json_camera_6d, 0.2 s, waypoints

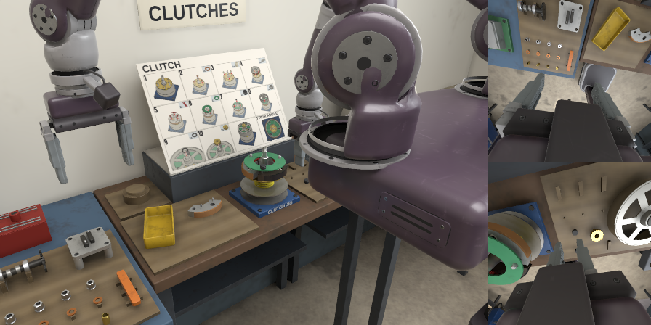R 169 -9 1013, 1 89 45, 82 -27 51, 28. L -241 4 589, 1 90 44, 82 -26 51, 94. Base. Camera 532, -1 -90 -44
{"right": {"position": [0.169, -0.009, 1.013], "rotation": [-0.578, -0.361, 0.732, 0.816, -0.267, 0.513], "gripper": 0.028}, "left": {"position": [-0.241, 0.004, 0.589], "rotation": [-0.575, -0.356, 0.737, 0.818, -0.264, 0.511], "gripper": 0.094}, "base": [0.000, 0.000, 0.000]}

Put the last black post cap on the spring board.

{"right": {"position": [0.150, -0.040, 0.979], "rotation": [-0.578, -0.356, 0.734, 0.816, -0.266, 0.514], "gripper": 0.028}, "left": {"position": [-0.241, 0.004, 0.589], "rotation": [-0.575, -0.358, 0.736, 0.818, -0.263, 0.511], "gripper": 0.094}, "base": [0.000, 0.000, 0.000]}
